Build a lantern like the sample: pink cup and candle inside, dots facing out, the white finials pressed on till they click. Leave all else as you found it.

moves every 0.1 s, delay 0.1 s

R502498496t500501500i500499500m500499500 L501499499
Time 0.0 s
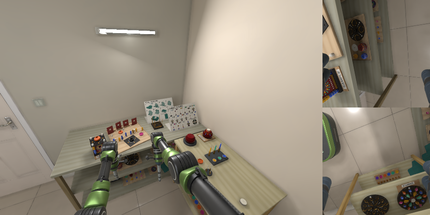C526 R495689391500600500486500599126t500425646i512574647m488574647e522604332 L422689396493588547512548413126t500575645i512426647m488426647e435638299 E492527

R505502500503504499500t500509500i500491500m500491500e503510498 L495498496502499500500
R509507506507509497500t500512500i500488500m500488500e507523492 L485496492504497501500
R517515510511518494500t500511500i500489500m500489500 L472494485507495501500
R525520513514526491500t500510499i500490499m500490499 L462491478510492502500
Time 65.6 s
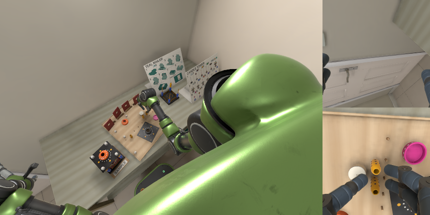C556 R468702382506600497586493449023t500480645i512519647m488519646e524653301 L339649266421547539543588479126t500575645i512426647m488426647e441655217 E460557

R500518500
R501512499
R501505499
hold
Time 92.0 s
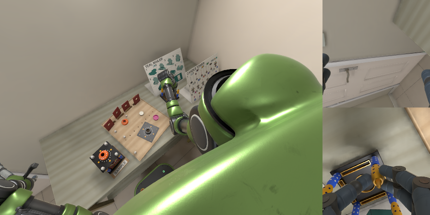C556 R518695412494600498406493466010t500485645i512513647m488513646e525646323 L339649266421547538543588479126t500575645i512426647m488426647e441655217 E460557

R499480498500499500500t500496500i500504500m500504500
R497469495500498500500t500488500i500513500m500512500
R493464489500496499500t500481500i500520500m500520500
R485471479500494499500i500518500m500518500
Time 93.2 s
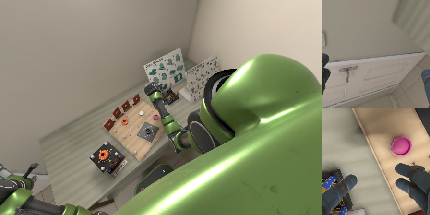C556 R498695385499600499417498444055t500464645i512536647m488535647e525653303 L339649266421547538543588479126t500575645i512426647m488426647e441655217 E460557

R476536467501492499500
R483530477500494500500
R491523486500496500500
R496513493
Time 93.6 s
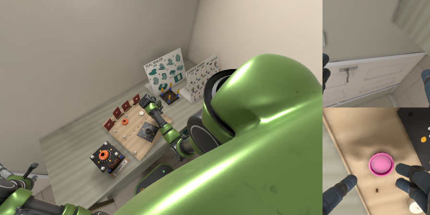C556 R490708375500600500422500437055t500464645i512536647m488535647e527654294 L339649266421547538543588479126t500575645i512426647m488426647e441655217 E460557

hold
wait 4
R501500500
R502500500
hold
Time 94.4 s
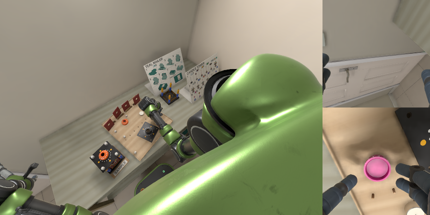C556 R489710374500600500423500436055t500464645i512536647m488535647e527655293 L339649266421547539543588479126t500575645i512426647m488426647e441655217 E460557

hold
hold
R500507499
R499515498
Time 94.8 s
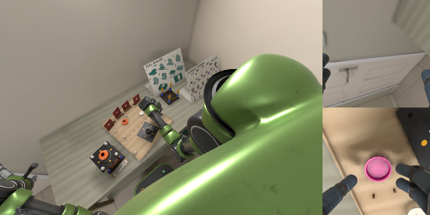C556 R490710374500600500423500436055t500464645i512536647m488535647e527655293 L339649266421547539543588479126t500575645i512426647m488426647e441655217 E460557

R499519498
R500517499
R501511499
hold
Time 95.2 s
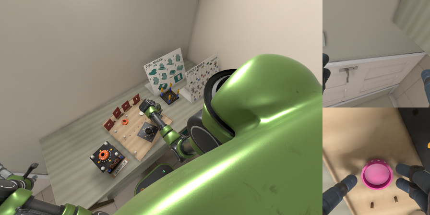C556 R489716373500600499423500436055t500464645i512536647m488535647e527655293 L339649266421547539543588479126t500575645i512426647m488426647e441655217 E460557

hold
hold
R500500500t500504500i500495500m500496500
Rt500505500m500495500
R500501500t500505500i500495500m500495500
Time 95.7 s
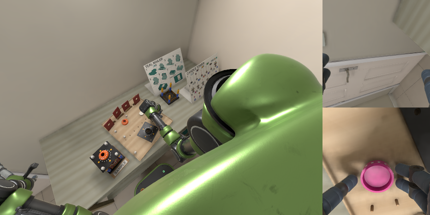C556 R489717373500600500423500436051t500465646i512534647m488534647e527655293 L339649266421547539543588479126t500575645i512426647m488426647e441655217 E460557

Rt500505500i500494500m500495500
Rt500505500i500494500m500495500
R501497499t500501500i500494500m500495500
R501490499t500503499i500497499m500498499
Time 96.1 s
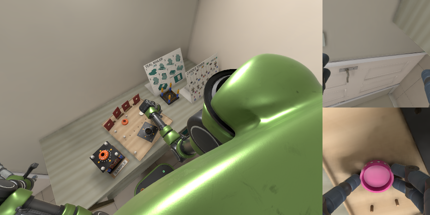C556 R489718373500600500423500436043t500470646i512529647m488530647e527655293 L339649266421547539543588479126t500575645i512426647m488426647e441655217 E460557

R502480501t500508498i500495498m500496499
R505468508t500513496i500493497m500493498
R511460517t500512497i500492498
R517457529i500491498m500491498
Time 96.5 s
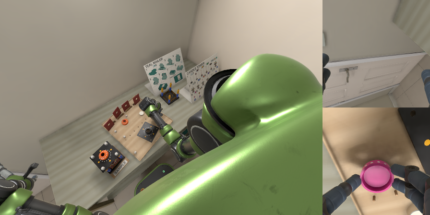C556 R490710375500600500423500436041t500471645i512529646m488529646e527655293 L339649266421547539543588479126t500575645i512426647m488426647e441655217 E460557

R522458538
R525461544
R527463546
R528466548
